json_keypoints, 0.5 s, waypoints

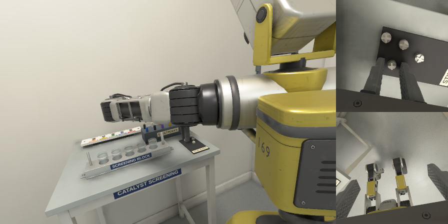R 383 -126 279, 0 0 -100, 0 -100 0, 110. L 341 258 23, 0 0 -100, -85 -53 0, 25. Base. Camera -318 195 346, 94 19 -27, 17 -98 -11
{"right": {"points": [383.5, -125.8, 399.4, 383.5, -60.8, 279.4, 383.4, -190.8, 279.3]}, "left": {"points": [341.1, 257.9, 143.2, 321.8, 246.3, 23.2, 360.2, 270.3, 23.2]}, "base": [0.0, 0.0, 0.000]}

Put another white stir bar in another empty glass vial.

{"right": {"points": [383.5, -125.9, 399.4, 383.5, -60.9, 279.4, 383.4, -190.9, 279.4]}, "left": {"points": [340.7, 258.0, 143.5, 323.0, 247.3, 23.5, 358.1, 269.2, 23.5]}}
